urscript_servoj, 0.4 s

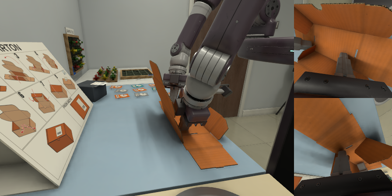R joints -2 15 91 46 69 25 -122, 455 -85 27, 26 41 -87, -87 50 -2, 0. L joints -5 44 49 64 56 35 -47, 460 45 15, -1 -48 -88, 4 88 -48, 0. Torso joints 710. Base. Camera 640 441 258, -16 -93 -34, -99 17 -2
servoj([-0.0366, 0.2671, 1.5932, 0.8102, 1.2056, 0.4429, -2.1220]) # right
rq_move(255) # right
servoj([-0.0924, 0.7606, 0.8594, 1.1142, 0.9765, 0.6125, -0.8234]) # left
rq_move(255) # left
set_torso([0.710])
set_base([0.000, 0.000, 0.0000])

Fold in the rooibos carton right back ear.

servoj([-0.1690, 0.3234, 1.4947, 0.8251, 1.0869, 0.3190, -2.0717]) # right
servoj([-0.0974, 0.7815, 0.8620, 1.1012, 0.9813, 0.5993, -0.8259]) # left
set_base([0.000, 0.000, -0.0002])
